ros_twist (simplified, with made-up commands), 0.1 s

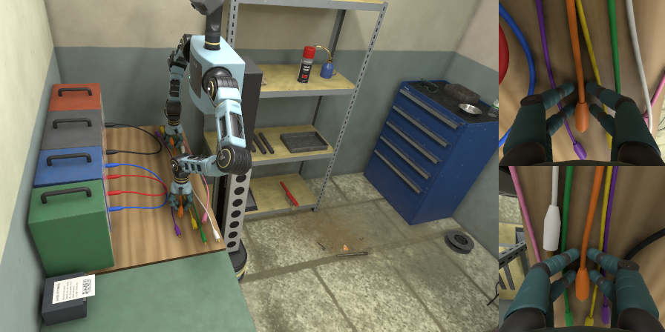R 165 -207 866, 1 -4 -100, 100 9 0, 9, tips 18 -11 131, 19 15 131, -19 18 131, -19 -16 131. L 222 256 866, 1 5 -100, -96 28 0, 16, tips 19 13 131, 19 -19 131, -19 -19 131, -19 19 131. Base. Camera 457 1322 1916, -36 -72 -60, -93 35 13

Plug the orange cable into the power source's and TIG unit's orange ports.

right_twist: {linear: {x: 0.000, y: 0.000, z: 0.000}, angular: {x: 0.00, y: 0.00, z: 0.00}}
right_gripper: {position: 0.003}
right_thumb: {thumb_x: 0.000, thumb_y: 0.000, thumb_z: 0.000}
right_index: {index_x: 0.000, index_y: -0.011, index_z: 0.001}
right_middle: {middle_x: 0.000, middle_y: 0.000, middle_z: 0.000}
right_ring: {ring_x: 0.000, ring_y: 0.000, ring_z: 0.000}
left_twist: {linear: {x: 0.005, y: 0.001, z: 0.000}, angular: {x: 0.00, y: 0.00, z: 0.00}}
left_gripper: {position: 0.009}
left_thumb: {thumb_x: 0.000, thumb_y: 0.000, thumb_z: 0.000}
left_index: {index_x: 0.000, index_y: 0.000, index_z: 0.000}
left_middle: {middle_x: 0.000, middle_y: 0.000, middle_z: 0.000}
left_ring: {ring_x: 0.000, ring_y: 0.000, ring_z: 0.000}
cmd_vel: {linear: {x: 0.000, y: 0.000}, angular: {z: 0.00}}
